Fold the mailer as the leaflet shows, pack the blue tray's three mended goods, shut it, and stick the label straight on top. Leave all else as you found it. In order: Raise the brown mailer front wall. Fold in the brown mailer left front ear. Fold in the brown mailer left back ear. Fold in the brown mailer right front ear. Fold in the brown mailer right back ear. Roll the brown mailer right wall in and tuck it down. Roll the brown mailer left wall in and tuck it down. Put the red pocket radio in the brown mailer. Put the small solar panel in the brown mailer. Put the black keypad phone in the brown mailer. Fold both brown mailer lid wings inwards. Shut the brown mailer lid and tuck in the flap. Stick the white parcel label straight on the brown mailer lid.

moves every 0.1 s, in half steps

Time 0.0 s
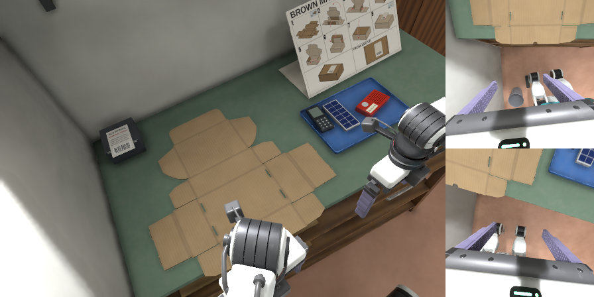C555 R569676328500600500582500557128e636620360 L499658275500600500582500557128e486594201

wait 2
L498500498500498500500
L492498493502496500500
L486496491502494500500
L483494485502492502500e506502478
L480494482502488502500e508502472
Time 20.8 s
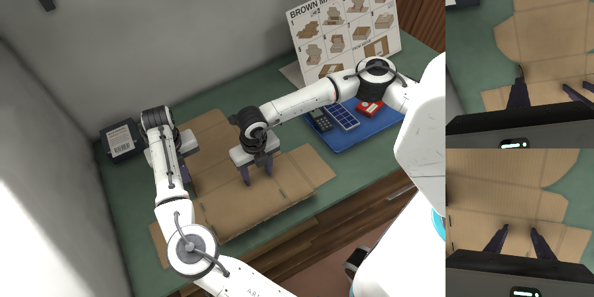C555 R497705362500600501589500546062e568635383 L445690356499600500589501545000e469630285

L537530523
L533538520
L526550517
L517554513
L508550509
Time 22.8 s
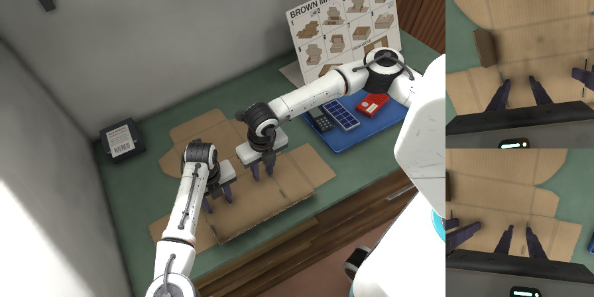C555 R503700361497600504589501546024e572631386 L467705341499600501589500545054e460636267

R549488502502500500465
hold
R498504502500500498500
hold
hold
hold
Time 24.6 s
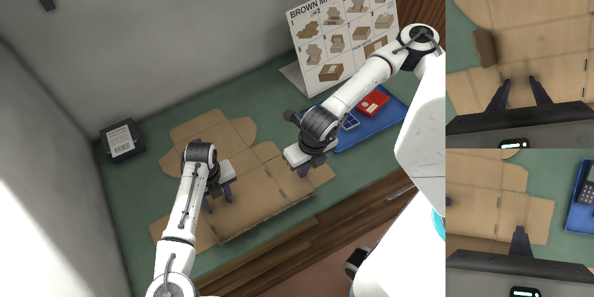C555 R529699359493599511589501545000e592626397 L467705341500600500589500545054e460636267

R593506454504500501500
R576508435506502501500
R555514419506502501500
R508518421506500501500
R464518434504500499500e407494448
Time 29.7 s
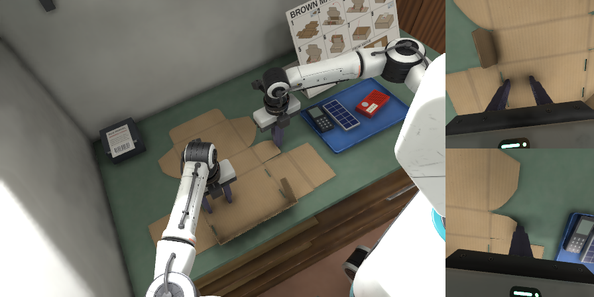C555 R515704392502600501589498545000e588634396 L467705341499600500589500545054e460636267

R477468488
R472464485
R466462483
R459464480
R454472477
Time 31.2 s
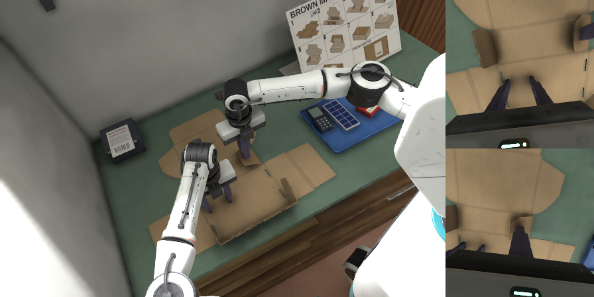C555 R488699378500600500589500545000e563633377 L467705341499600500589500545054e460636267

R490542500
R495530503
hold
R499482513
R499446523
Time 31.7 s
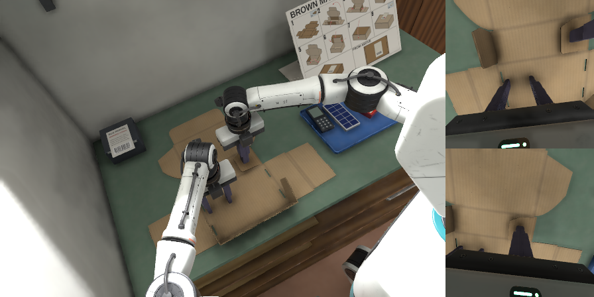C555 R488702378500600500589500546000e562635377 L467705341499600500589500545054e460636267

R493426536
R491440547
R491482563
R494522571
R510548555
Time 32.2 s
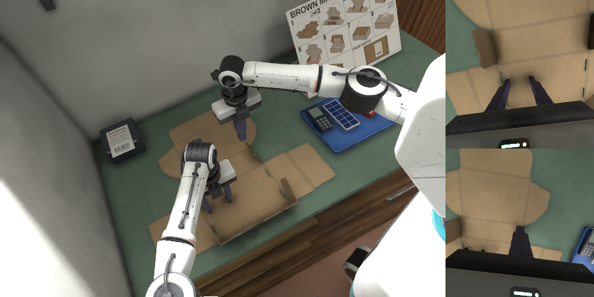C555 R487692392500600500589500545000e558631371 L467705341499600500589500545054e460636267

R522548528
R519534514
R505516505
R498506500
hold
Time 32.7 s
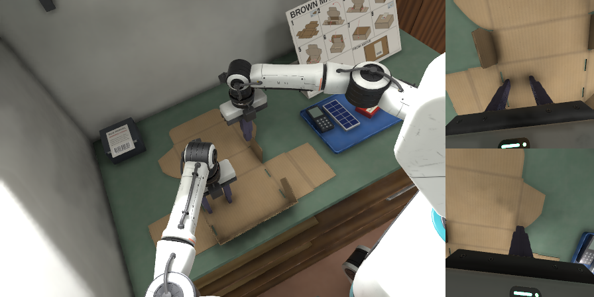C555 R491698395500600500589500546000e564633378 L467705341499600500589500545054e460636267

hold
hold
R499502496
R504496489
R507486486
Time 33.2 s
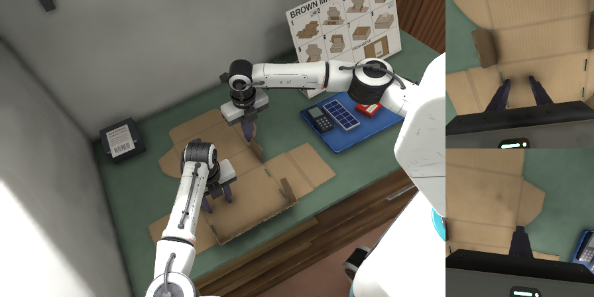C555 R492697393499600501589500545000e565632380 L467705341499600500589500545054e460636267

R507478482502500500500
R507474476504500501500
R512474469507500503500
R517478462507498503500
R519484455507498503500
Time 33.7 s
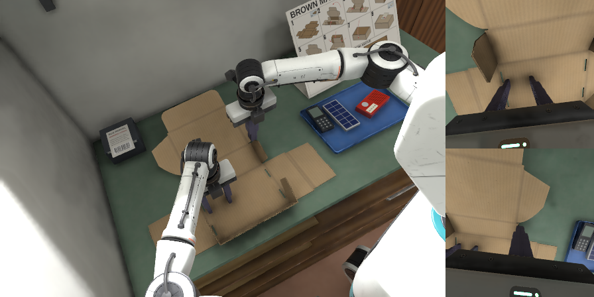C555 R496688387495599509589500545000e572626385 L467705341500600500589500545054e460636267

R520492451507500503500
R520498451507500503500
R521506453507498503500
R522512457506498501500
R520518459504500499500
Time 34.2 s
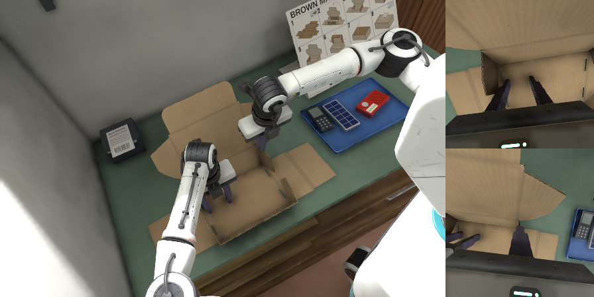C555 R501685375490598519589501546000e578621389 L467705341499600501589500545054e460636267

R517522464
R513524473
R508524480
R504522489
R499518496
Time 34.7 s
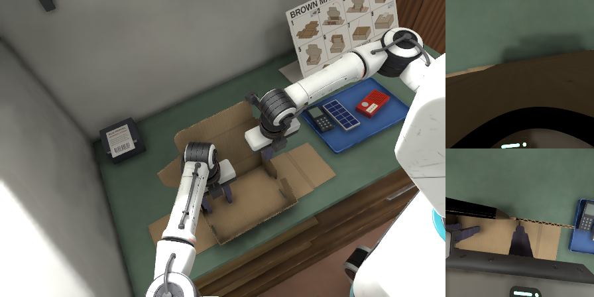C555 R505687369490598519589500545000e579621389 L467705341499600501589500545054e460636267

hold
hold
hold
L501508496498496498500
L502478491498488498500
L504464489500476500500
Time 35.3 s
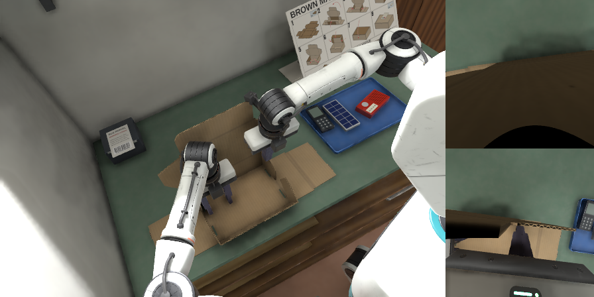C555 R504687368490598518589500545000e579621389 L468705341500600499588500547054e460635266

L507466486502466500500e497478484
L507478486500464500500e497482486
R501514504502500500500 L507480486500464500500e498488488
L507480486500462500500e499486486
Re500498498 L507480486500462500500
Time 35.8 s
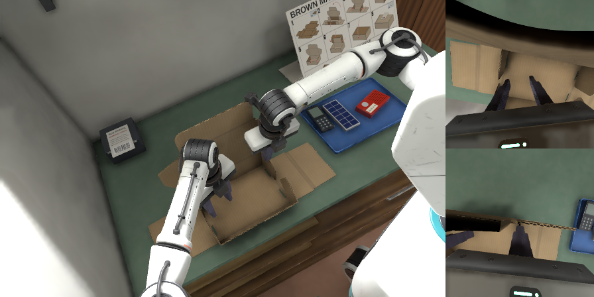C555 R504687368490598518589500546000e579621389 L470696336500600500566500575054e459630262

R499514504 L505480487500464498500
L505478487500464498500
L503480487498462500500
L500478490498462500500
L498476492500464498500
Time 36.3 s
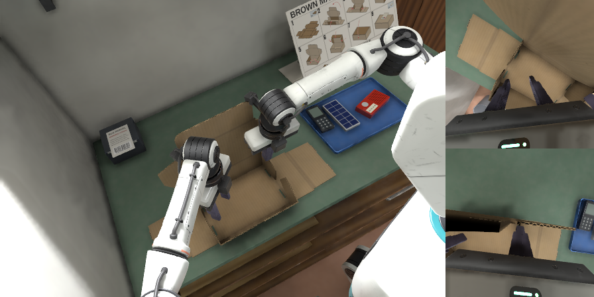C555 R504687368490598518589500545000e579620389 L471690333499600500535500594054e459627259

L496476493500464498540
L494476493500464500540
L493476495500464500540
L489480494498464500540
L484484493498462500540
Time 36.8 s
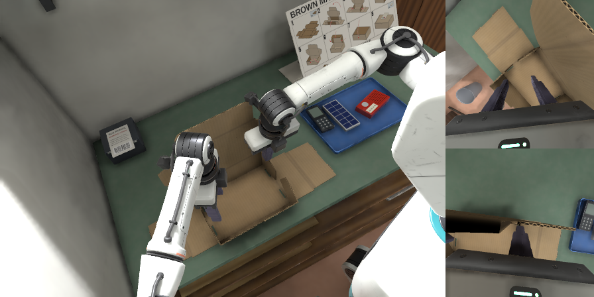C555 R504687368490598518589500545000e579620389 L469683330500600500501500600074e459624257

L478490492500462500540
L474494491500464500522
L474500491500464500500
L472504492500464500500e499496488
L471518498500470500500e499502494
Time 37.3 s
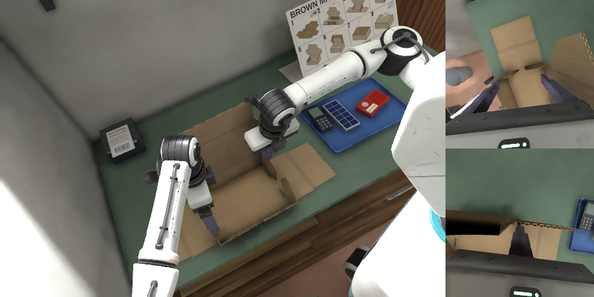C555 R504687368490598518589500545000e579620389 L463681328500600500465500594116e459623253

L472528504500476500488e498508498
L479528506500486500500
L489520508500496500476
L496518509
L496520509500502500464
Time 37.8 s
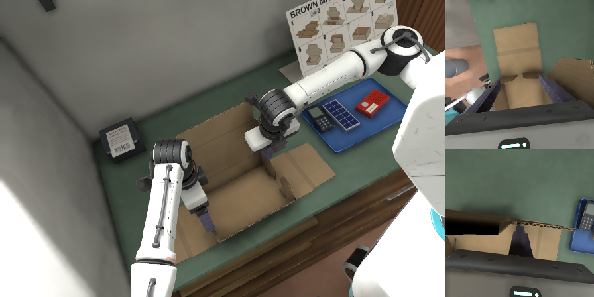C555 R504687368490598518589500545000e579620389 L459685329500600499455501589097e458625255

L496520509
R503510504 L495518507
R517488494
R539464490
R564468503
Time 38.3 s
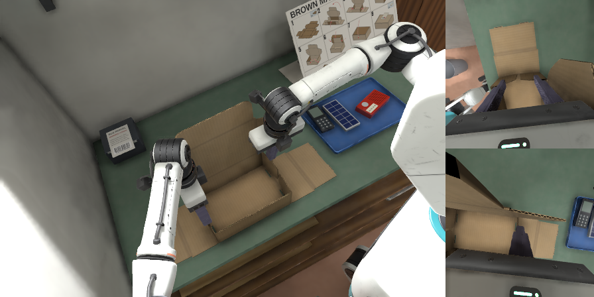C555 R509683367490598519589500545000e582618390 L457687331500600500455500589080e458626256

R583492526
R589506536495500497500
R588512539493500495500
R583524544488500492500
R575538548484500491500
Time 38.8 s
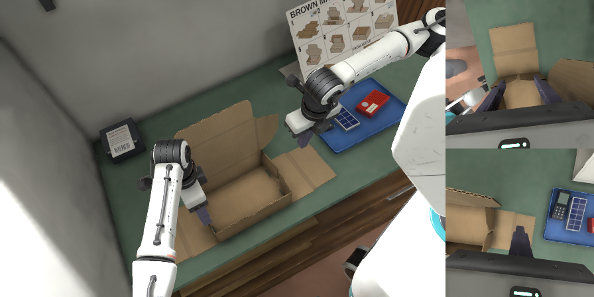C555 R532684376492599514589501546000e605620400 L457687331500600501455499589080e458626256

R562556550483500489500
R546566552483502489500
R530564547488502490500
R518556539493500495500
R509534523496500499500
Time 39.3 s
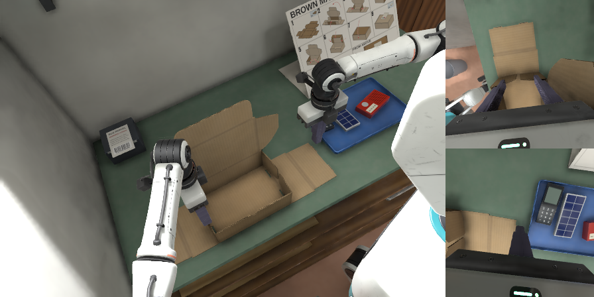C555 R544700389499600501589500545000e618631404 L457687331500600501455499589080e458626256

R504514507
hold
R498500500
hold
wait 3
R500500498
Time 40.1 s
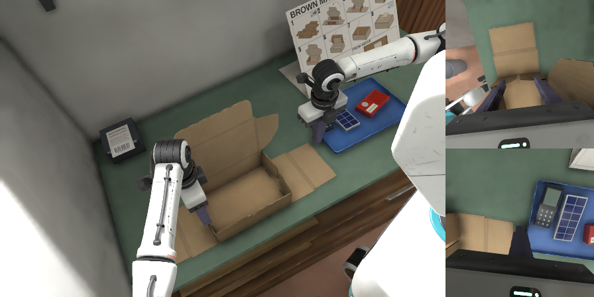C555 R544702390499600500589501545000e619632404 L457687331500600501455499589080e458626256

R502498498
R502498498
hold
hold
R500504500
R500520498
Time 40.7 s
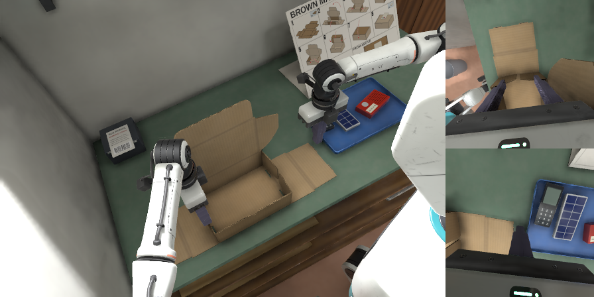C555 R545702390499600500589501545000e619632404 L457687331500600501455499589080e458626256

R499534496e498506500
R491526494
R482508492
R484502493
R493500497
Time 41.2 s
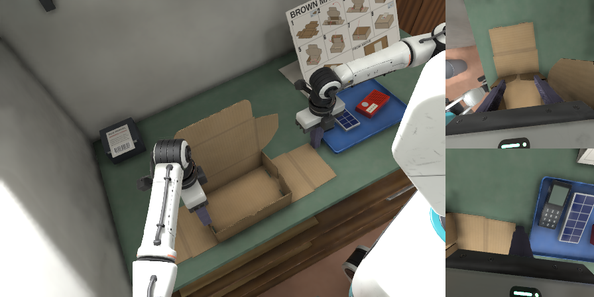C555 R543706389500600500589500545000e616633404 L457687331500600501455499589080e458626256

R493494497
R493486497
R491476496497500505500
R489468494496500509500
R482460492498500519500
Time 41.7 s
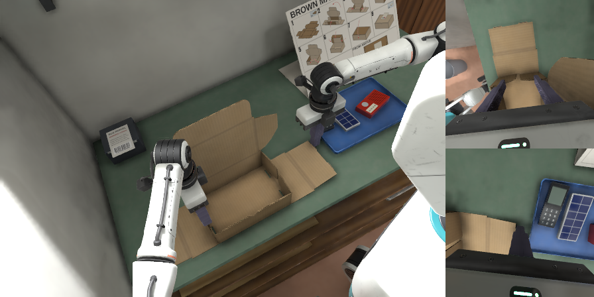C555 R543702388498600499589502545000e618631404 L457687331499600501455499589080e458626255

R475454489504500528500
R466452485512502528500
R459454480517504523510
R452462475517508521507
R452472475515514523512
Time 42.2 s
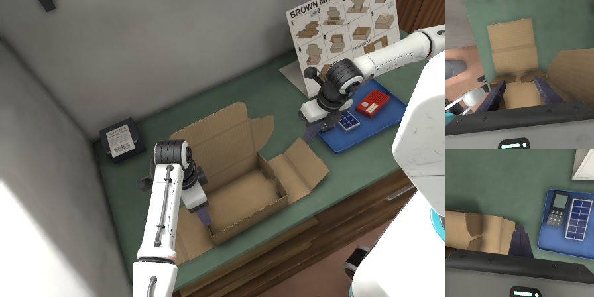C555 R536691385478597509588516544000e620627403 L457687331499600501455499589080e458626255

R465490481506524521500
R481506488497532517515
R491516494495534515500
R493522495495534515534e502506502
R497532496497534517500
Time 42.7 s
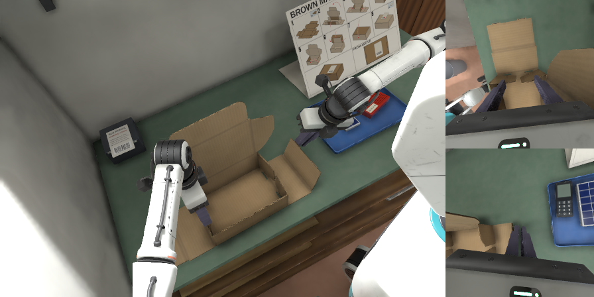C555 R529691381465591521593531517018e618628403 L457687331499600501455499589080e458626255

R500538498500532518528
R504536497498532521500
R507526494499532523531
R508512488498530521500
R505498485500530518513 L502514498
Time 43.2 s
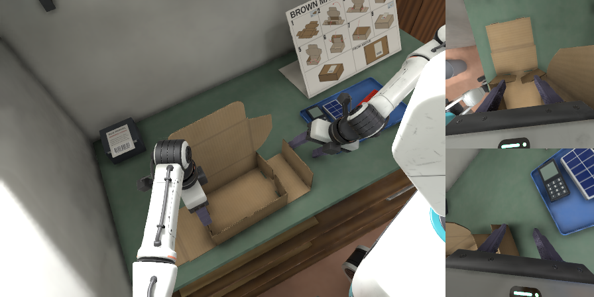C555 R531698379456584533586550489076e619634404 L458687331499600501455499589080e458626255

R502490481499530516500
R495488478500528518505
R483492475500528518500
R470492474500528518500
R464494473498528521500
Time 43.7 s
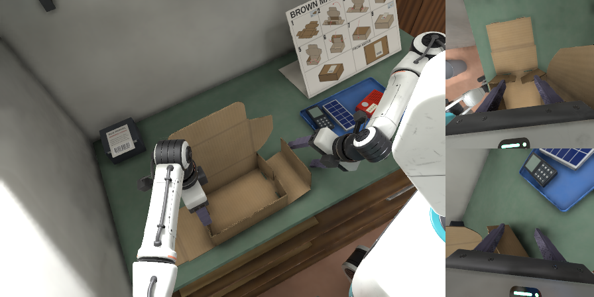C555 R530696374453576544571563468084e605638402 L458687331499600501455499589080e458626255

R462494473498524519490
R457480480508506507500
R452466487517488492486
R449466490521480483500
R449474490523480483483
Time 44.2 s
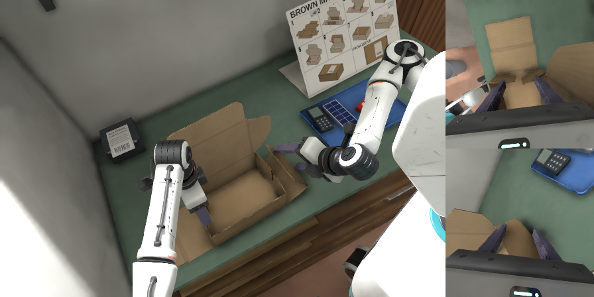C555 R518689368452569554567569471070e588635396 L457687331499600501455499589080e458626255

R447484489525480483500e446454466
R449492488525482481497e447446462
R453500489523482481500e453458461
R458506493523482481495
R462510496522482479500
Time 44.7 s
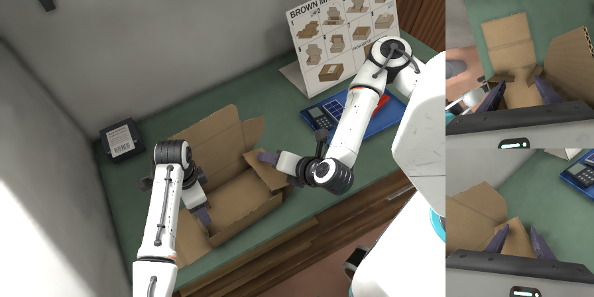C555 R505687366455564562581559498060e574625386 L457687331499600501454499589080e458626256

R469510496520482477493
R475512499520482477500
R484516503522482477492
R491520508522482477500
R494530509519482474488
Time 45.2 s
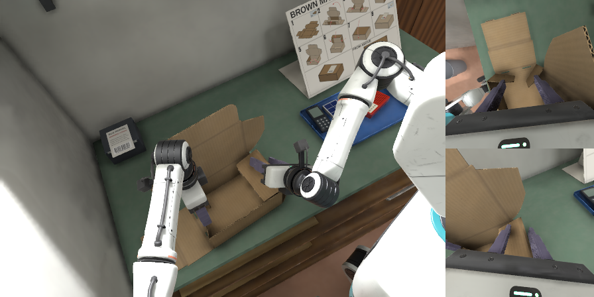C555 R500687366456558568588541523047e567621379 L457687331499600501454499589080e458626256

R497540513518484470500
R501552516518486468483
R504562520515486466500
R509574523512488461500
R513582524511488455500
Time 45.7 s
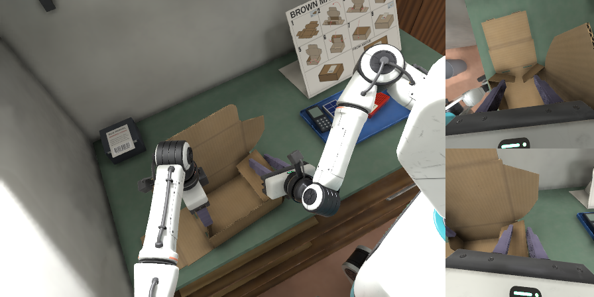C555 R498686366452549573588522543037e564618374 L458687330499600501455499589079e458626256

R493508506498500498500 L493508506500500498500
R493508508493504504510
R495510507
R503512504498504490506
hold
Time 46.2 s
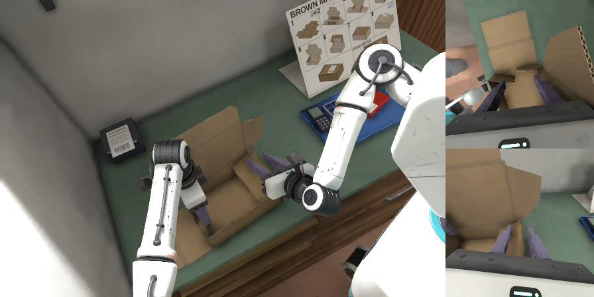C555 R497686367450547573587522545047e564617374 L457688331500600501454500589080e458626256

hold
hold
hold
L505496497500496500500
L509490494498490502500
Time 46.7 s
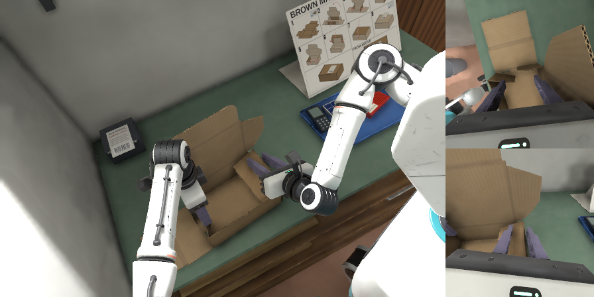C555 R497686367451548573587522544038e564617374 L458687331500600500453500588080e458626256

L508506498500488502500
L504532501500488500500
L502554502
L502562502
L500564500
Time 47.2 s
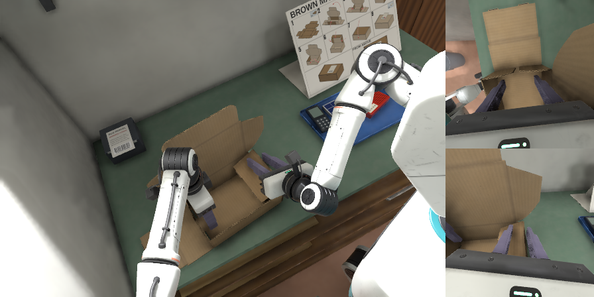C555 R497686367451548573587522544038e564617374 L459695331500600500446500584080e458630255

L498560500e498516500
L498548500e499514504
L500534502
L500528500
L500536500
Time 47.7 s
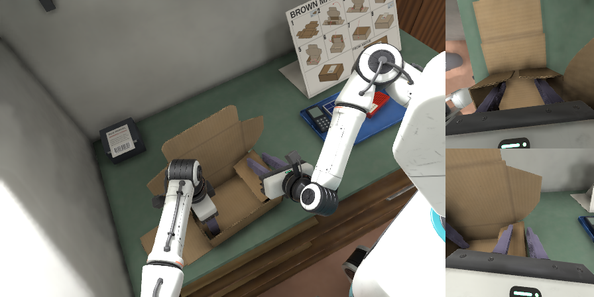C555 R497686367451548573587522544038e564617374 L459705331500600500446500584080e457633256

L500540500
L500542500
R502510502499500496500
hold
hold
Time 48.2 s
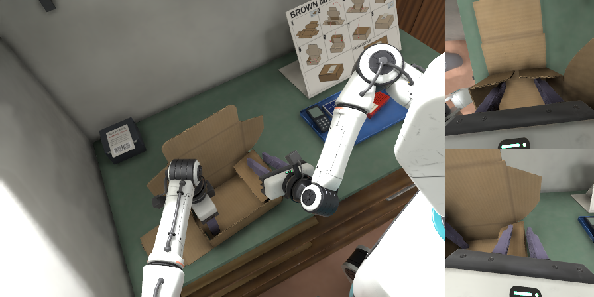C555 R497686367451547573587522544038e564617374 L459705331499600500446500584080e457633256

R498514498489502496507
R491518498479504498512
R487520499475504499500
R487522499475504497509
R484522501
